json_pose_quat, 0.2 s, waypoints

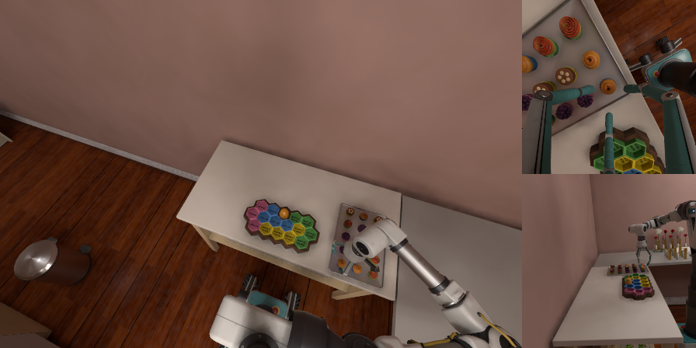R 358 -240 68, 0 0 -100, -50 87 0, 62, tips 0 -37 199, 33 19 200, -32 19 200. Base. Camera 59 14 1087, 49 19 -85, 35 -94 -1
{"arm": {"position": [0.358, -0.240, 0.068], "rotation": [0.001, -0.257, 0.967, 0.001], "gripper": 0.062, "thumb": [0.000, -0.037, 0.199], "index": [0.033, 0.019, 0.200], "middle": [-0.032, 0.019, 0.200]}, "base": [0.000, 0.000, 0.000]}

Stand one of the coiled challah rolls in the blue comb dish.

{"arm": {"position": [0.353, -0.249, 0.060], "rotation": [-0.001, -0.257, 0.966, 0.001], "gripper": 0.063, "middle": [-0.033, 0.019, 0.200]}}
